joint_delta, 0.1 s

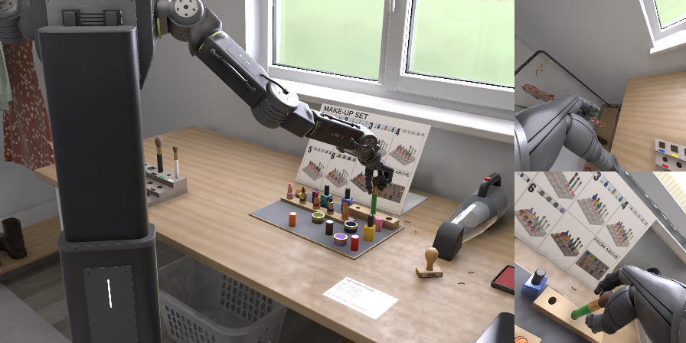R joints -33 39 51 51 67 -32 -19, 113 -760 874, 0 0 -100, 54 -84 0, 32, tips 12 17 104, 20 61 105, 6 62 105, -8 34 56, -18 33 50. L joints 130 25 -112 102 88 -68 77, 547 32 1351, 0 0 -100, -100 0 0, 81, tips 13 10 103, 18 -89 104, 3 -90 105, -11 -90 102, -24 -88 86. Torso joints 917. Base. Camera -1330 -223 1511, 92 -12 -36, -13 -99 0

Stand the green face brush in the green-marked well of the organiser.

R501499499499500501498492t500505500i500496500m500495500r500500500l500501499 B500500500
